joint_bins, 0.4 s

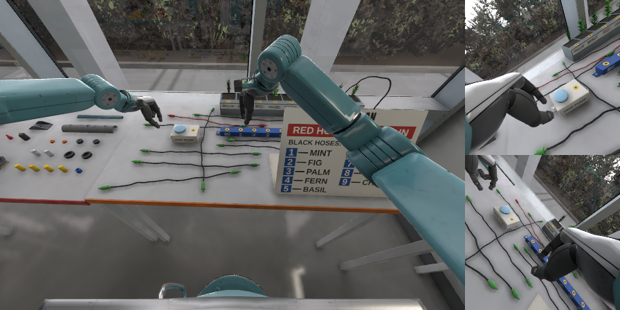R joints 75 14 -52 83 46 -89 38, 589 -40 217, -12 7 -99, 96 26 -10, 10, tips 15 29 125, 15 64 126, 6 43 74. L joints 106 44 -120 75 87 -30 41, 656 285 147, 3 -20 -98, -100 1 -3, 10, tips 15 -29 124, 16 -65 125, 7 -44 74. Torso joints 304. Base. Head 0 50. Camera 147 0 555, 64 0 -77, 0 -100 0

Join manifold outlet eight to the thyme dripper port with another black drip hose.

118 120 89 129 80 117 147 27 128 128 128 128 128 128 128 128 128 123 158 123 157 51 122 138 28 128 128 128 128 128 128 128 128 128 128 128 128 128 128 128
